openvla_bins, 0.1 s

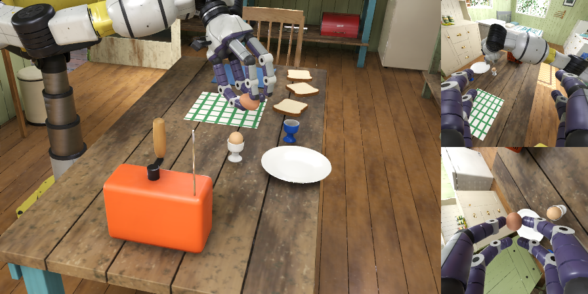R 95 -140 1169, 43 89 -16, -42 35 84, 35, tips 29 -31 234, 29 30 234, -29 19 231, -29 -18 231. L -171 -537 1439, 7 80 -59, -98 -5 -19, 202, tips 29 117 235, 29 -117 234, -29 -117 234, -29 117 234. Camera 1427, 2 -87 -50

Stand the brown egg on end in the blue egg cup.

135 122 137 117 110 127 26 128 128 128 128 128 128 128 128 128 128 128 128 128 128 128 128 128 128 255 128 128 128 128 128 128 128 128 128 128 128 128
